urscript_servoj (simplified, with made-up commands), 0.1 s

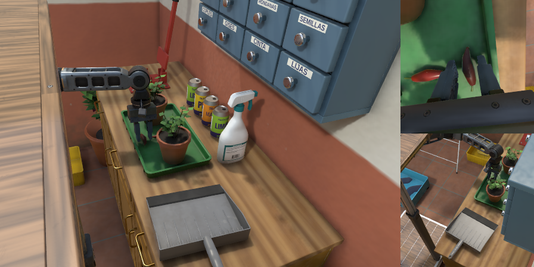R joints 18 76 88 85 96 89 78, 588 -516 34, -15 0 -99, 2 100 0, 33. Torso joints 278. Camera -292 -302 698, 73 -37 -58, -40 -91 7
servoj([0.3189, 1.3264, 1.5368, 1.4847, 1.6673, 1.5508, 1.3672])
rq_move(165)
set_torso([0.278])

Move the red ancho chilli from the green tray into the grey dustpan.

servoj([0.3188, 1.3167, 1.5470, 1.4811, 1.6789, 1.5379, 1.3699])
